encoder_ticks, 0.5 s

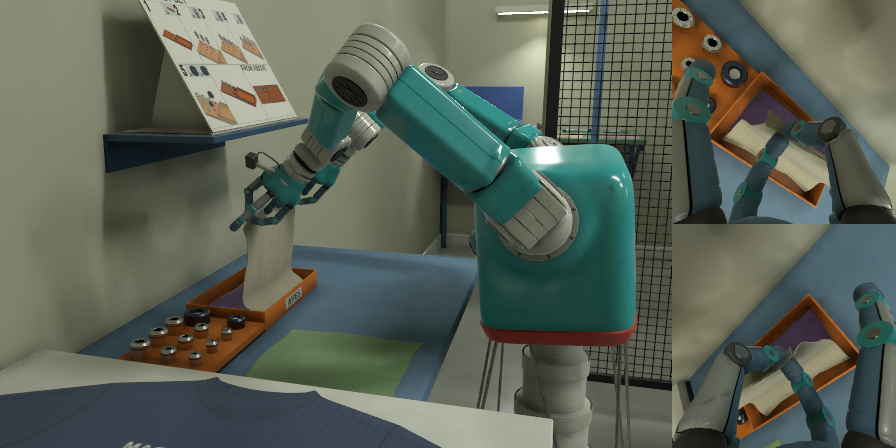R joints 124 42 -98 102 -107 67 92, 566 -57 213, 71 1 -71, -71 -1 -71, 0, tips 0 -7 120, 76 0 122, 0 5 119, -75 0 122. L joints 136 53 -120 112 -105 52 95, 562 154 212, 70 1 -71, 71 2 70, 0, tips 0 8 120, 75 0 122, 0 -4 118, -76 0 122. Torso joints 314. Base. Camera -11 1328 488, 32 -92 -22, -95 -32 -1
3454,2521,931,3205,826,2811,3100,0,0,-7,120,76,0,122,0,5,119,-75,0,122,3599,2650,688,3322,852,2637,3125,0,0,8,120,75,0,122,0,-4,118,-76,0,122,314,0,0,2048

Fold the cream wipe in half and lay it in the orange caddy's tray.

3422,2500,919,3163,799,2787,3090,0,0,0,116,76,0,122,0,-5,112,-75,0,122,3568,2621,670,3280,827,2607,3132,0,0,0,115,75,0,122,0,5,112,-75,0,121,314,0,0,2048
